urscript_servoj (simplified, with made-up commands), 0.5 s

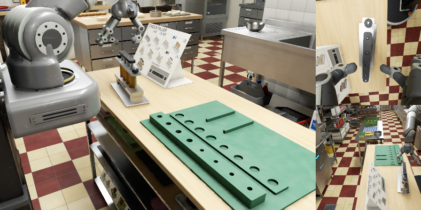R joints -15 50 55 81 -65 83 -121, 474 476 1103, -1 1 -100, -99 14 2, 58, tips 0 -41 165, 30 117 164, 0 40 169, -30 117 164. Torso joints 868. Base. Camera -19 -650 1375, 46 78 -44, 86 -51 0
servoj([-0.2640, 0.8744, 0.9644, 1.4204, -1.1309, 1.4454, -2.1164])
rq_move(159)
set_thumb([0.000, -0.041, 0.165])
set_index([0.030, 0.117, 0.164])
set_middle([0.000, 0.040, 0.169])
set_ring([-0.030, 0.117, 0.164])
set_torso([0.868])
set_base([0.000, 0.000, 0.0000])

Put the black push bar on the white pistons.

servoj([-0.1164, 0.7030, 1.0602, 1.6177, -1.0293, 1.4309, -2.1056])
rq_move(156)
set_thumb([0.000, -0.042, 0.166])
set_index([0.030, 0.125, 0.157])
set_middle([0.000, 0.041, 0.169])
set_ring([-0.030, 0.124, 0.157])
set_base([0.000, 0.000, -0.0002])
